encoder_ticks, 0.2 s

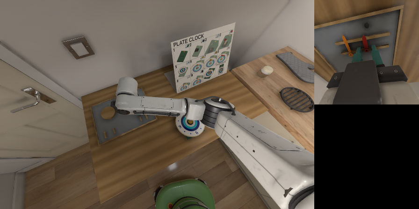R joints 18 47 -90 99 47 -96 154, 755 258 30, 0 0 -100, -97 -26 0, 31. Torso joints 598. Base. Head -10 64. Camera 503 184 597, 43 -8 -90, -17 -98 0
2249,2583,1024,3170,2588,955,3798,31,598,0,0,2048,1934,2777

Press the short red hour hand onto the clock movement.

2249,2586,1020,3169,2590,958,3794,0,598,0,0,2048,1934,2777
